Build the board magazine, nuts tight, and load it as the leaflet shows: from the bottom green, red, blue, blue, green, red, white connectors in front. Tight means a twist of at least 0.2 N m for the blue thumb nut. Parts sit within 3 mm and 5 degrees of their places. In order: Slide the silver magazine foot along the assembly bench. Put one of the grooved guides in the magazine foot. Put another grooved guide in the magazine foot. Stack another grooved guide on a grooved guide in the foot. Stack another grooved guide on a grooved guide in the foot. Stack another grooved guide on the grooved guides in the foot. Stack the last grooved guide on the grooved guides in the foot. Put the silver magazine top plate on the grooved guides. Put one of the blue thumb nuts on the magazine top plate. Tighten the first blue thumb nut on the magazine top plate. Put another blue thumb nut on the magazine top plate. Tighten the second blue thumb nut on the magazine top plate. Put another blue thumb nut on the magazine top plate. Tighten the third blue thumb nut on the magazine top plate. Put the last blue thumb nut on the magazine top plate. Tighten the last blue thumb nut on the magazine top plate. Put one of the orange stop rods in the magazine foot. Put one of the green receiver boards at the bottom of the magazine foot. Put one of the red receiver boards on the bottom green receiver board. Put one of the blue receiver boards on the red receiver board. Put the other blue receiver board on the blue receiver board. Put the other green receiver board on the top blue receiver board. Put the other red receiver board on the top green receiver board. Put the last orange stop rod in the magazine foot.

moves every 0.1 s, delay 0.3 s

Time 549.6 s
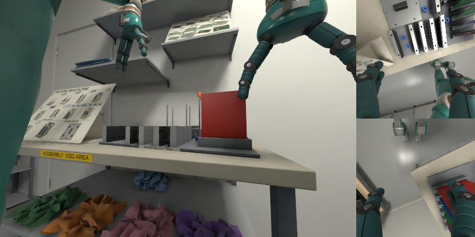C497 R550486302499600499422500563126t500425646i512574647m488574647e599440247 L460446350501600501578500438126t500575645i512426647m488426647e415421300 E539497

hold
R500498500 L500498500
R500493500e501505504 L499493499e497498505
R500485499e501504507 L499486499e495494507
R500480500501500499500e500497505 L500480500501500499500e496487506
R499476500e497492504 L499476499e499482503
R499472499e496488503 L499472499e501479501
R500474499e496486501 L500474499e502478500
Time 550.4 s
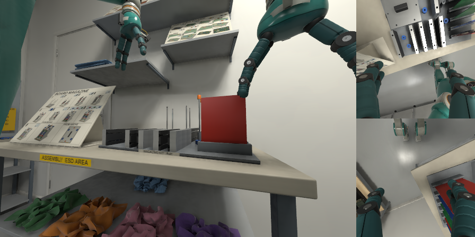C497 R550485301500600500422500562126t500425646i512574647m488574647e599446248 L460445349501600501578500437126t500575645i512426647m488426647e413423302 E539497

R500479500e496485500 L500479499e499479498
R500481500e496485499 L499481499e498479498
R499478500501500500500e496482498 L499479500501500500500e498477497
R499477500e495481497 L499477500e499475495
R500477499500500499500e494481497 L499477499500500499500e499474494
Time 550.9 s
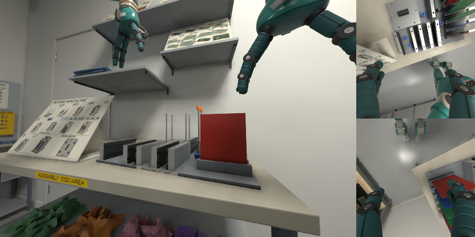C497 R548484300500600500422500563126t500425646i512574647m488574647e596451247 L458444347501600502578500437126t500575645i512426647m488426647e412424300 E539497

R500479499e493482496 L499479499500500499500e499474494
R499480500e493482495 L499480499e499474493
R500481500e493482494 L500481499e500473492
R500482500e491484493 L500482500e502472492
R501484501e490486493 L501483502e504472491
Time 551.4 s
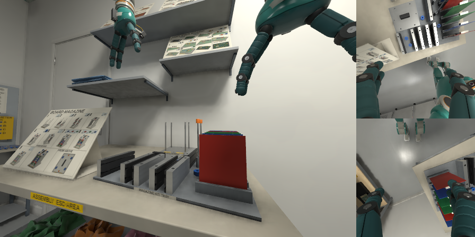C497 R547485298501600501422500563126t500425646i512574647m488574647e591454244 L457445345502600502578500437126t500575645i512426647m488426647e411423296 E539497

R501489501500500501500e489489492 L502488503500500500500e506473491
R501498502499500501500e491498495 L503497503499500501500e507481495
R502503502499500501500e494505500 L503502504499500501500
R502505502
R500500501500500500500 L500499501
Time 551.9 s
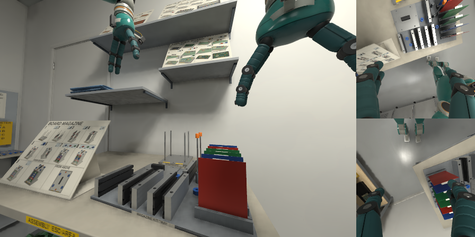C497 R546493298500600500422500562126t500425646i512574647m488574647e585462240 L457453345501600501578500437126t500575645i512426647m488426647e413423290 E539497

hold
hold
L499499499 E500515
hold
hold
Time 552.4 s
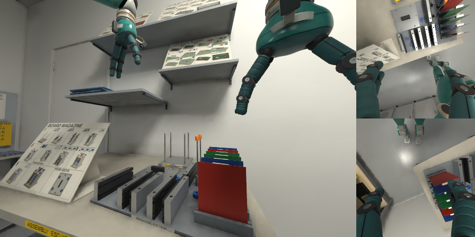C497 R547495298499600499422500563126t500425646i512574647m488574647e584464240 L457454346501600501578500437126t500575645i512426647m488426647e414423291 E539497

hold
hold
hold
hold
B501500504
B502500510
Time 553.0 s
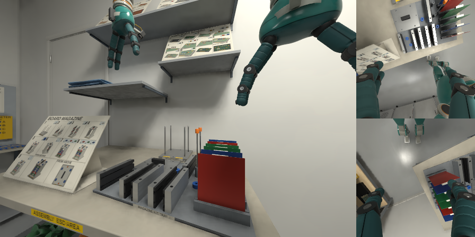C500 R547494297499600499422500563126t500425646i512574647m488574647e584463240 L457453345501600501578500437126t500575645i512426647m488426647e414422290 E539500

R500499500 B503500517
B504499523
B505499530
B506499536
B507500541
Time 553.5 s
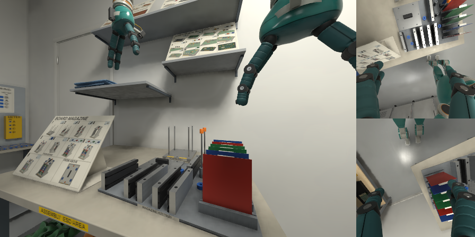C500 R547494297499600499422500563126t500425646i512574647m488574647e585463238 L457453345501600501578500437126t500575645i512426647m488426647e414422291 E539500

B508500546
B509499552
B510499557
B511499562
B511499565
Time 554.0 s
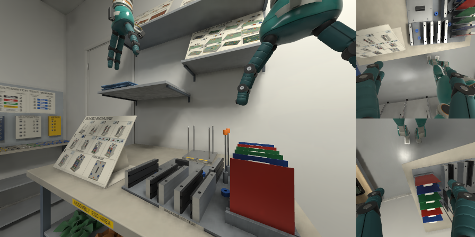C500 R547494297499600499422500563126t500425646i512574647m488574647e584463239 L457453345501600501578500437126t500575645i512426647m488426647e414422290 E539500

B512499569
B513500573
B513500576
B514499578
B514499579
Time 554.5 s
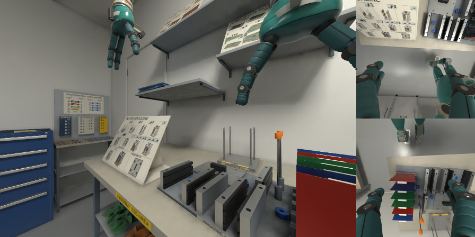C500 R547493297499600499422500563126t500425646i512574647m488574647e584463240 L457453345501600501578500437126t500575645i512426647m488426647e413422290 E539500

B514499581
B514499583
B515499583
B515500584
B515500584
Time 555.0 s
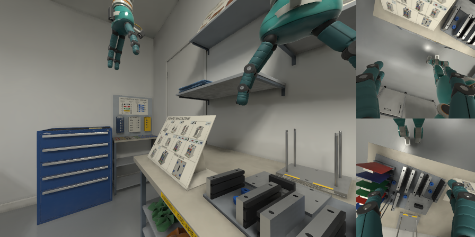C500 R547493297499600499422500563126t500425646i512574647m488574647e584463240 L457453345501600501578500437126t500575645i512426647m488426647e413422290 E539500

B514499582
B514499581
B513499577
B513499576
B513499574
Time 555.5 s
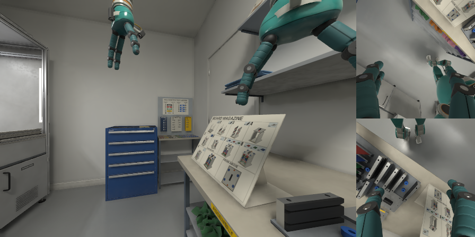C500 R547493297499600499422500563126t500425646i512574647m488574647e584463240 L457453345501600501578500437126t500575645i512426647m488426647e413422290 E539500

B513499571
B512500566
B511500562
B510499558
B509499553
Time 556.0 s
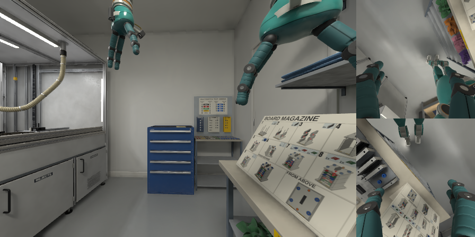C500 R547493297499600499422500563126t500425646i512574647m488574647e584463237 L457453345501600501578500437126t500575645i512426647m488426647e415422291 E539500

B508499547
B507499542
B506500537
B505500531
B504500525
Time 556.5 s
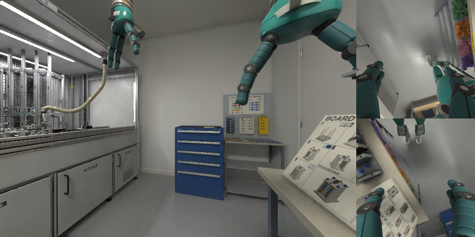C500 R547493297500600499422500563126t500425646i512574647m488574647e584463240 L457453345501600501578500437126t500575645i512426647m488426647e413422290 E539500

B504499519
B503499513
hold
hold
hold
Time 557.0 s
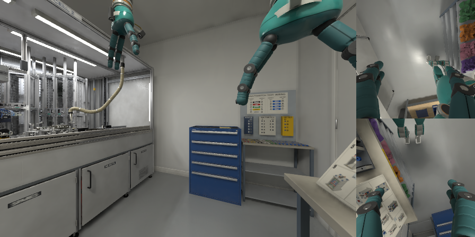C500 R547493297500600499422500563126t500425646i512574647m488574647e584463239 L457453345501600501578500437126t500575645i512426647m488426647e413422290 E539500

hold
hold
hold
E491501
E470505
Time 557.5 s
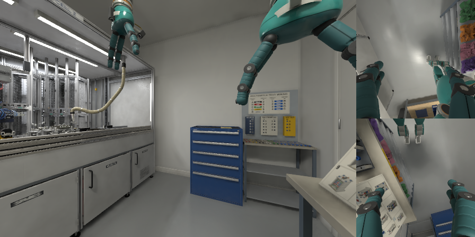C500 R547493297499600499422500563126t500425646i512574647m488574647e584463239 L457453345501600501578500437126t500575645i512426647m488426647e414422290 E539500

E441511
E410517
E382522
E361526
E348529
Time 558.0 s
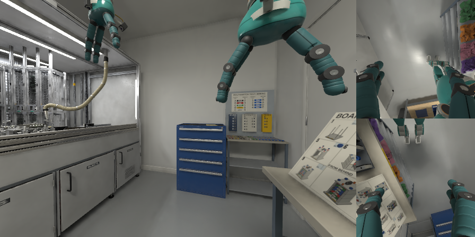C503 R526492307500600499408500539126t500425646i512574647m488574647e578462261 L427452328500600501592500461126t500575645i512426647m488426647e400421263 E523503

E343530
E348528
E362526
E384522
E414516
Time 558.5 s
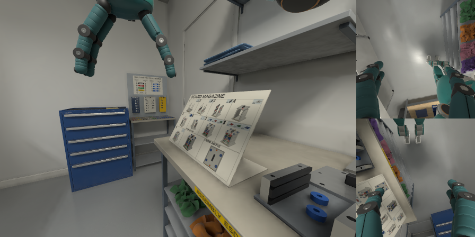C511 R466489301500600499406500466126t500425646i512574647m488574647e535458303 L378448249500600501594500534126t500575645i512426647m488426647e403418184 E481511

E447510
hold
hold
hold
hold
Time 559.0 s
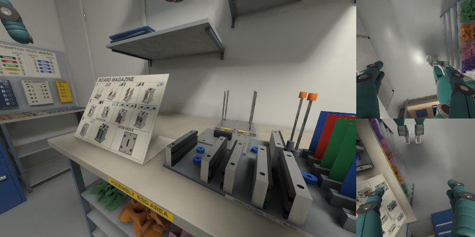C516 R437487277501600499431500428126t500425646i512574647m488574647e498456309 L381446192499600501570500572126t500575645i512426647m488426647e432416144 E455516

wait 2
L498514496501500496500
L497530491502499492500
L497541487503499489500
L498546486505499488500
L501549486505499487500
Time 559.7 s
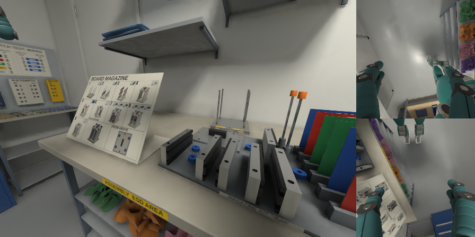C516 R436487276501600499431500427126t500425646i512574647m488574647e497456309 L381451189503600502568496573126t500575645i512426647m488426647e430419140 E454516

L505549485505498487500
L508546485505497488500
L510542486506498489500
L510535490505498491500
L510529493504498493500
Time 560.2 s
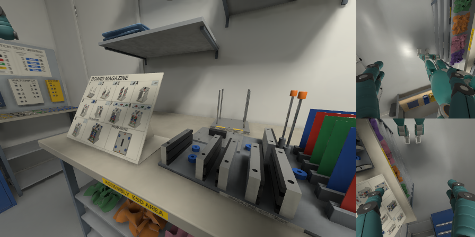C516 R436487276501600499431500427126t500425646i512574647m488574647e497456309 L382476182526596511563474574126t500575645i512426647m488426647e422436125 E454516

L509524493503498494500e491557488
L509523491503498494500e502534489
Re501498499 L513526490504497494500e509528484
Re500500501 L520536487506495492500e517531477
L525542484508493490500e525533470
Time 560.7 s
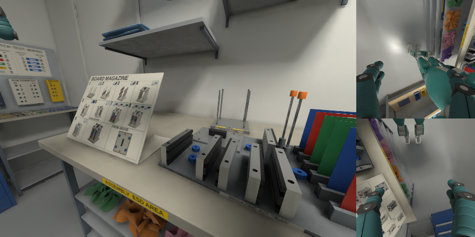C516 R436487276501600499431500427126t500425646i512574647m488574647e497456309 L388494177539590521555459573126t500575645i512426647m488426647e416469115 E454516

Re501498500 L528539483509492490500e533527468
L533538483509490490500e540521468
L536537484508488491500e546527469
L538533484508486492500e553535472
L540530485508484493500e561534475
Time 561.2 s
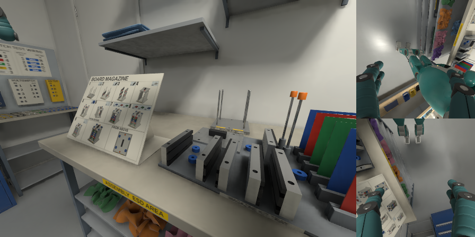C516 R436487276501600499431500427126t500425646i512574647m488574647e497456309 L403516169550576540535439571126t500575645i512426647m488426647e431484099 E454516

L543528485507482493500
L545524486506479493500e578530486
L543519488505477494500e581524494
L541516490503477495500
L535512492501480496500
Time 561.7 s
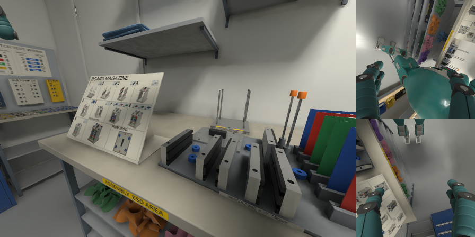C516 R436487276501600499431500427126t500425646i512574647m488574647e497456309 L425532161542562566502427568126t500575645i512426647m488426647e467502088 E454516

L526507495500484497500e555503509
L516504497500489498500e536506510
L507502498e516504506
L502501499e501501502
L500500500
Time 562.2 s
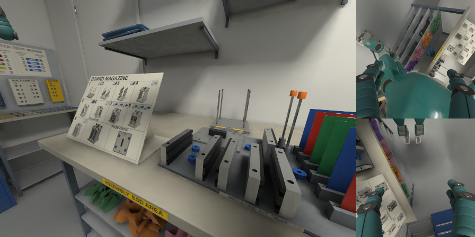C516 R436487276501600499431500427126t500425646i512574647m488574647e497456309 L441538158521558578476425562126t500575645i512426647m488426647e502506091 E454516

hold
R507500502500502500500t500507500i500493500m500493500
R520502507500508500500t500512500i500488500m500488500e518494516
R533503513500514500500t500511500i500489500m500489500e534485526
R543503517500520500500t500509499i500490499m500490499e545478529
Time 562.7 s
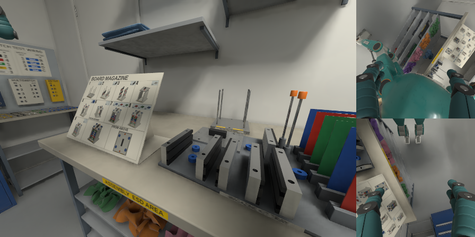C516 R436487276501600499431500428126t500425646i512574647m488574647e498456310 L442538157520558579474425561126t500575645i512426647m488426647e503506091 E454516

R548504519499526500500t500507500i500489500m500489500e553475527
R550504519499529500500t500506500i500490500m500490500e554482524
R549503518499532500500t500506500i500495500m500495500e552491520
R550505519499534499500t500506500i500496500m500496500
R550503519500535500500t500499500i500497500m500497500
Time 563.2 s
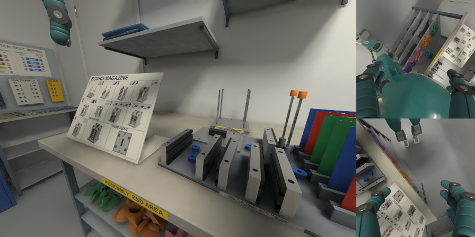C516 R457488285500600500410500457098t500441646i512556647m488556647e522445325 L442538158520558579474425561126t500575645i512426647m488426647e503506091 E454516

R550505519500535500500t500511501i500487500m500487500
R549504519499534499500t500503500i500499500m500499500
R550504519499534499500t500509500i500494500m500494500
R549504519500532499500t500498499i500506500m500506500
R550504519500530499500
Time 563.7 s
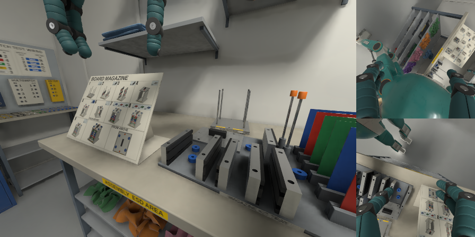C516 R485491295499600500402499521081t500448646i512546647m488546647e553445332 L442538157520558579474425561126t500575645i512426647m488426647e503506091 E454516

R550504519500526500500
R550504519500520500500
R550505519500513499500
R550505519500506499500
R549505519
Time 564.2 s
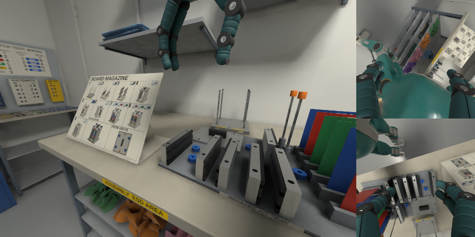C516 R515493308499600500430500572084t500449646i512550647m488550647e588446325 L442538157520558579474425561126t500575645i512426647m488426647e503506091 E454516

R549505519
R549505518
R546504517e532506461
R541504516
R532503513
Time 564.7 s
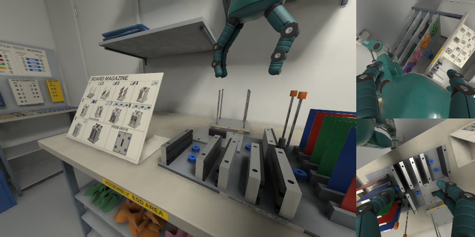C516 R540496317499600500434500575085t500448646i512551647m488551647e616448304 L442538157520558579474425561126t500575645i512426647m488426647e503506091 E454516

R521502508
hold
R501500501
hold
hold
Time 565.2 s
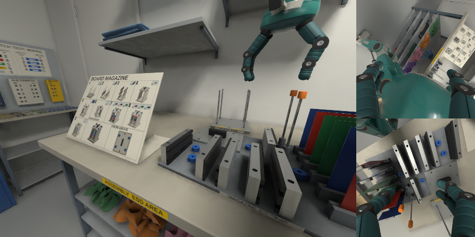C516 R558497324500600500434500575085t500448646i512551647m488551647e625449291 L442538158520558579474425561126t500575645i512426647m488426647e503506091 E454516

R502507512502502497500t500510500i500493500m500493500
R504514525504504494500t500514500i500489500m500489500
R504518533507505491500i500489500m500489500
R505521537509506488500i500489500m500489500
R505521536510506487500t500504500i500488500m500488500
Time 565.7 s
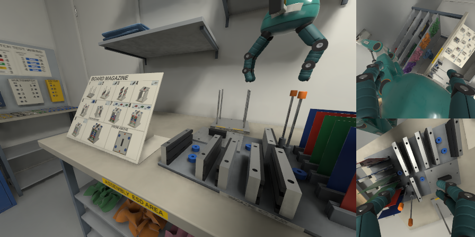C516 R559500330504600503436501577073t500456646i512546647m488546647e623448294 L442538158520558579474425561126t500575645i512426647m488426647e503506091 E454516

R505520535510506486500t500511500i500488500m500488500
R505519534510507485500t500503499i500498499m500498499
R504519533510507485500t500516496i500489497m500489497
R504518532510507485500t500505500i500495500m500495500
R504518532509507485500t500511498i500490499m500490499
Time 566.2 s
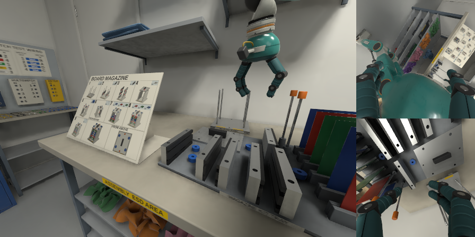C516 R562512350530594517446502584045t500468646i512531647m488531647e612448308 L442538158520558579474425561126t500575645i512426647m488426647e503506091 E454516

R504519532508506484500t500498502i500500501m500500501
R504520533508506484500t500498501
R505521535508507484500e468517525
R506521537507506485500
R507521536506505486500
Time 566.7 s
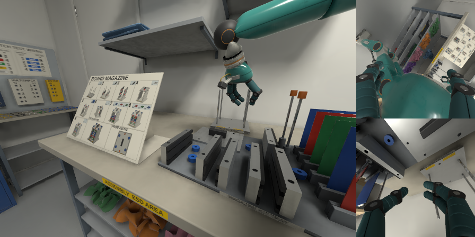C516 R565521366555579525457502590031t500476644i512524646m488524646e597456324 L442538158520558579474425561126t500575645i512426647m488426647e503506091 E454516

R510523532505505487500
R513519523504503492500
R515514513502501497500
R511507505
hold
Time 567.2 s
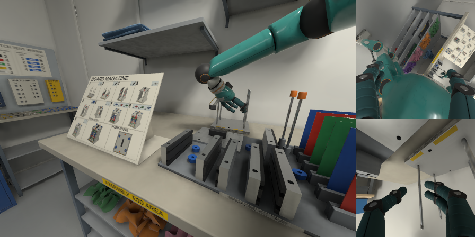C516 R569533385577559526467501595035t500473645i512526646m488526646e582467333 L442538157520558579474425562126t500575645i512426647m488426647e503507091 E454516

R500501500
hold
R501501500
R507507501500499499500
R514513503499498499500
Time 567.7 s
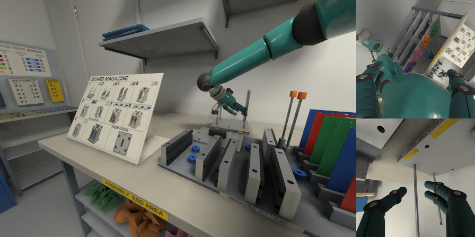C516 R573536387577558526468501595035t500473645i512526646m488526646e582467333 L442538157520558579474425561126t500575645i512426647m488426647e503507091 E454516

R517514505
R515511505500500500500
R509506503
hold
R500500500
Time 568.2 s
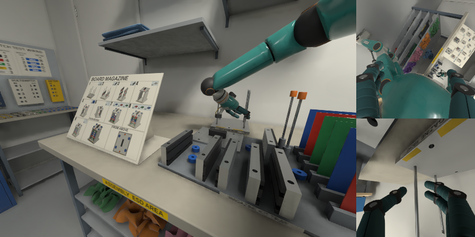C516 R579541388578557527466502594035t500473645i512526646m488526646e584469332 L442538157520558579474425561126t500575645i512426647m488426647e503507091 E454516

hold
Rt500504500i500496500m500496500
R501501500
Rt500504500i500496500m500496500
Rt500504500i500496500m500496500
R500500501t500504500i500496500m500496500
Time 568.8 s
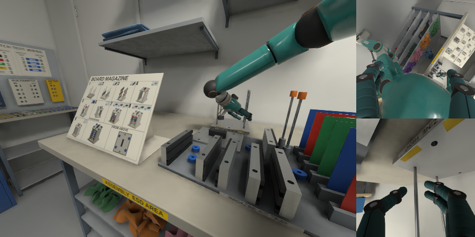C516 R580542389577557527466501594031t500476645i512524646m488524646e584469332 L442538157520558579474425561126t500575645i512426647m488426647e503507091 E454516

Rt500504500i500496500m500496500
R500500500t500504500i500496500m500496500
Rt500504500i500496500m500496500
Rt500504500i500496500m500496500
Rt500504500i500496500m500496500
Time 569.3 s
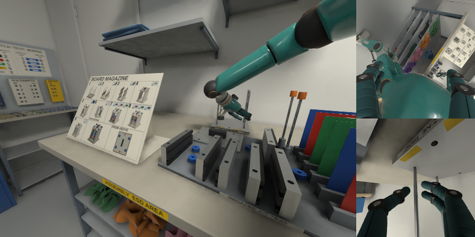C516 R581542389577557527466501594020t500481645i512518646m488518646e584469332 L442538157520558579474425561126t500575645i512426647m488426647e503507091 E454516

Rt500504500i500496500m500496500
Rt500504500i500496500m500496500
Rt500504500i500496500m500496500
Rt500504500i500496500m500496500
Rt500504500i500496500m500496500
Rt500499500i500496500m500495500
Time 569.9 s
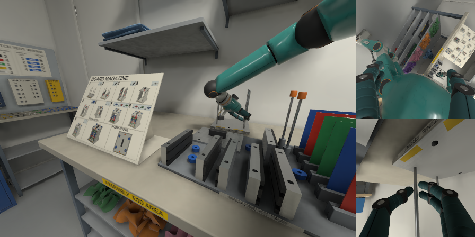C516 R581542389578557527466501594007t500488645i512512646m488512646e584469332 L442538157520558579474425561126t500575645i512426647m488426647e503507091 E454516

Ri500496500m500501500
Ri500495500
Rt500509497i500496498m500494498
Rt500518493i500490495m500487495
Rt500514494i500493496m500489496
Rt500513494i500492496m500489495
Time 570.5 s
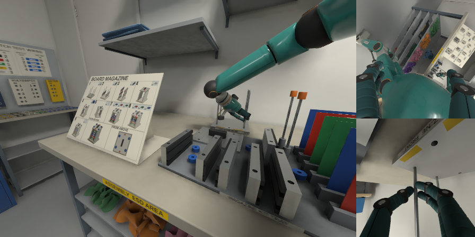C516 R581542389577557527466501594001t500489645i512506646m488510647e584469332 L442538157520558579474425561126t500575645i512426647m488426647e503507091 E454516

Rt500513494i500490495m500488495
R501500499
R502500497t500515493i500489495m500487494
R502500495
R503500493t500515492i500487493m500485493
R504500492i500485492m500483492
R504500491i500482492m500480491
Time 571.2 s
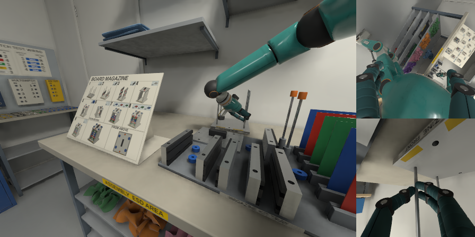C516 R581542388577557528466501594000t500493645i512508647m488511647e585469332 L442538157520558579474425561126t500575645i512426647m488426647e503507091 E454516

R505501490i500480490m500478489
R506501489i500478489m500476488
R507501487t500512493i500481491m500478490
R508501486t500512493i500480490
R508501485i500478490m500475489
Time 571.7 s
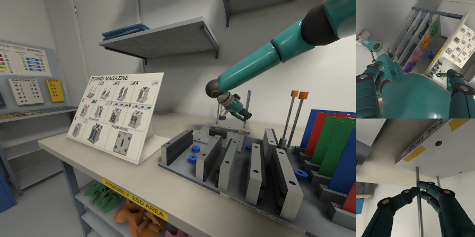C516 R581542387576558529465500594000t500499641i512512648m488514648e587468331 L442538157520558579474425562126t500575645i512426647m488426647e503507091 E454516

R509501484i500476489m500473488
R510502483t500506496i500474488m500471487
R510502483t500506496i500472487m500469486
R510502482t500506496
R510502483t500506496i500470486m500467485
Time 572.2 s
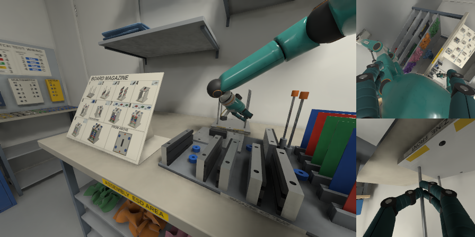C516 R582542385576558530464499593000t500507637i512516649m488519650e589467330 L442538157520558579474426562126t500575645i512426647m488426647e503507091 E454516

R511502483t500507495
Rt500509494i500468485m500465484
hold
Rm500464483
hold
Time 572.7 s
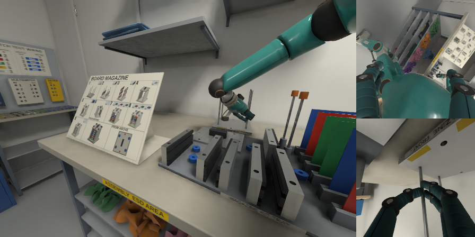C516 R583542382576558530464499593000t500506638i512518649m488521650e591466329 L442538157520558579474426562126t500575645i512426647m488426647e503507091 E454516

R501499498500500500500
hold
Rt500511492i500470485m500466484
Rt500513491
hold
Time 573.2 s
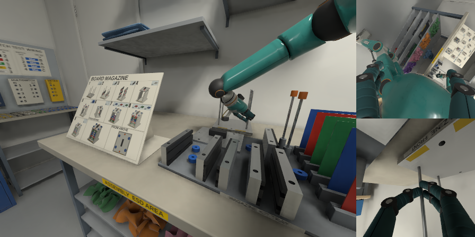C516 R582542383575558531463498593000t500503640i512514649m488518650e590466329 L442538157520558579474425562126t500575645i512426647m488426647e503507091 E454516

R500499499500500500500
hold
hold
hold
R500499499500500500500
